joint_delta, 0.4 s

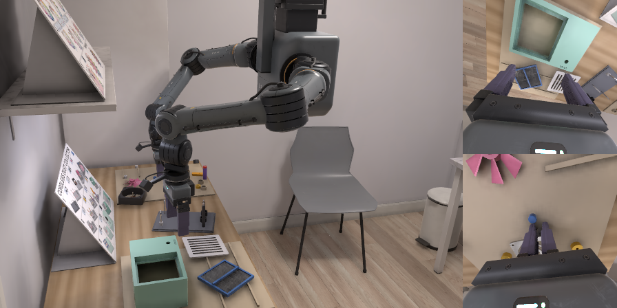R joints 77 52 -123 85 -47 -5 -57, 434 -391 843, -1 0 -100, 2 -100 0, 13. L joints 93 61 -107 103 -76 -2 -39, 455 370 1038, 0 0 -100, 17 -98 0, 94. Torso joints 630. Base. Camera 582 1425 1653, -24 -90 -36, -97 24 2

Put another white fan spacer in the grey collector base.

R547534513561448492516487 B500500500
